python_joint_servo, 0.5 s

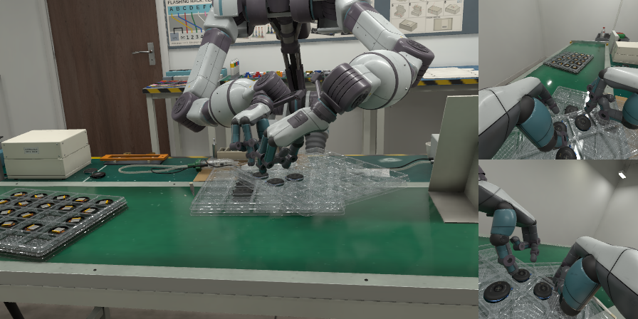R joints 66 9 -57 96 -17 -85 84, 808 104 92, 43 11 -89, 84 -41 36, 0, tips 30 54 100, 26 59 153, 8 54 93. L joints 85 36 -54 63 99 -66 -20, 861 186 98, -31 -36 -88, -77 64 0, 27, tips 21 -25 153, 22 -91 155, 9 -54 93. Torso joints 441. Base. Camera 1962 520 441, -90 -35 -27, -34 94 -6
right.servo_j([1.157, 0.164, -1.000, 1.668, -0.299, -1.486, 1.465])
right.gripper.move(0.000)
right.move_thumb(0.030, 0.054, 0.100)
right.move_index(0.026, 0.059, 0.153)
right.move_middle(0.008, 0.054, 0.093)
left.servo_j([1.480, 0.627, -0.947, 1.103, 1.731, -1.153, -0.340])
left.gripper.move(0.027)
left.move_thumb(0.021, -0.025, 0.153)
left.move_index(0.022, -0.091, 0.155)
left.move_middle(0.009, -0.054, 0.093)
torso.move(0.441)
base.move(0.000, 0.000, 0.000)

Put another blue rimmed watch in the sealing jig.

right.servo_j([1.156, 0.164, -1.002, 1.666, -0.303, -1.483, 1.466])
right.move_index(0.026, 0.060, 0.154)
left.servo_j([1.470, 0.628, -0.946, 1.111, 1.724, -1.139, -0.345])
